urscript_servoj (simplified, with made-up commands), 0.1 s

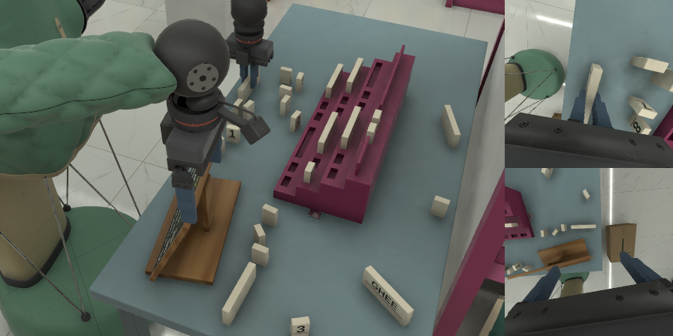R joints -15 125 31 112 -54 87 -144, 618 -407 307, 0 0 -100, 0 -100 0, 110. L joints 127 53 -127 136 -80 71 155, 534 210 32, 0 0 -100, 99 -16 1, 13. Torso joints 499. Base. Camera 813 -919 877, -16 69 -70, 97 24 0
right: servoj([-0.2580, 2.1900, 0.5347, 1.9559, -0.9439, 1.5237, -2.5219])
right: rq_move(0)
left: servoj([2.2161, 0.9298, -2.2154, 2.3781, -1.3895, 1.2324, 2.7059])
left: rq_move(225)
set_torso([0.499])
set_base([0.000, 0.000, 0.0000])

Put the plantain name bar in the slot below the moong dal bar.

right: servoj([-0.2589, 2.1903, 0.5347, 1.9555, -0.9439, 1.5234, -2.5222])
left: servoj([2.2255, 0.9338, -2.2078, 2.3766, -1.3753, 1.2427, 2.6993])
left: rq_move(255)
set_base([0.000, 0.000, -0.0002])
